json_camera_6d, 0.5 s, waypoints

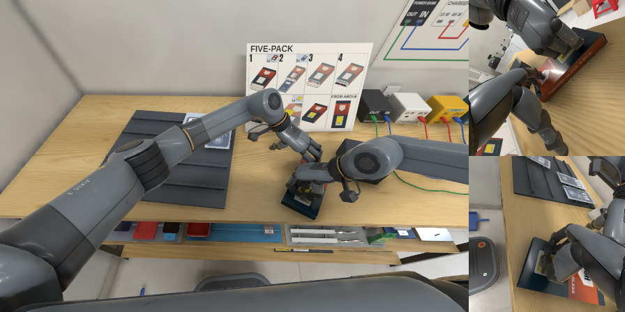R 196 116 547, 3 76 64, -73 -43 54, 0, tips 18 43 108, 25 55 109, 6 45 63, -14 43 56. L 195 2 635, 16 47 87, -85 -38 36, 96, tips 17 28 115, 31 -120 114, 6 -121 116, -20 -122 112. Base. Head -4 53. Camera 534, 0 -61 -80
{"right": {"position": [0.196, 0.116, 0.547], "rotation": [-0.686, 0.482, -0.545, -0.727, -0.428, 0.537], "gripper": 0.000, "thumb": [0.018, 0.043, 0.108], "index": [0.025, 0.055, 0.109], "middle": [0.006, 0.045, 0.063], "ring": [-0.014, 0.043, 0.056]}, "left": {"position": [0.195, 0.002, 0.635], "rotation": [-0.502, 0.797, -0.336, -0.850, -0.384, 0.360], "gripper": 0.096, "thumb": [0.017, 0.028, 0.115], "index": [0.031, -0.120, 0.114], "middle": [0.006, -0.121, 0.116], "ring": [-0.020, -0.122, 0.112]}, "base": [0.000, 0.000, 0.000], "head": [-0.073, 0.921]}

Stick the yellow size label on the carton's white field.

{"right": {"position": [0.196, 0.116, 0.548], "rotation": [-0.686, 0.482, -0.546, -0.728, -0.427, 0.537], "gripper": 0.000, "thumb": [0.018, 0.041, 0.108], "index": [0.025, 0.057, 0.109], "middle": [0.006, 0.045, 0.063], "ring": [-0.014, 0.043, 0.056]}, "left": {"position": [0.194, 0.003, 0.639], "rotation": [-0.506, 0.795, -0.333, -0.851, -0.397, 0.345], "gripper": 0.096, "thumb": [0.017, 0.029, 0.115], "index": [0.030, -0.114, 0.118], "middle": [0.006, -0.121, 0.116], "ring": [-0.019, -0.122, 0.112]}, "base": [0.000, 0.000, 0.000], "head": [-0.072, 0.920]}
